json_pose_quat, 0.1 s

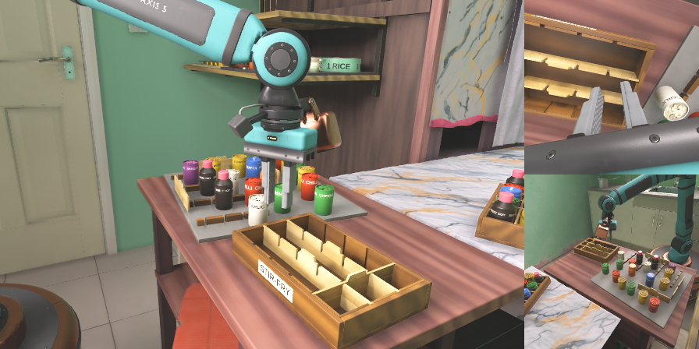R 633 -378 115, 0 -1 -100, -49 87 -1, 24. Camera 332 -891 347, 44 84 -31, 89 -46 2
{"arm": {"position": [0.633, -0.378, 0.115], "rotation": [0.000, 0.251, -0.968, 0.004], "gripper": 0.024}}

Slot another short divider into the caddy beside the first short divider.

{"arm": {"position": [0.616, -0.312, 0.115], "rotation": [0.001, 0.353, -0.936, 0.002]}}
